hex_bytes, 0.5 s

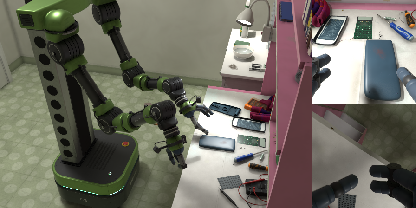R 62 965 917, 13 99 -4, -38 9 92, 15, tips 0 -16 130, 12 16 131, -12 15 130. L 211 976 1194, 78 61 -14, -25 10 -96, 101, tips 0 60 146, 12 -58 147, -12 -58 147. Camera 1064, -2 59 81, 100 3 0

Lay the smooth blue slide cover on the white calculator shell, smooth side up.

800800800800800800E1B8008008008008008008008008007D16B3686800800800343800800800800800800800800800
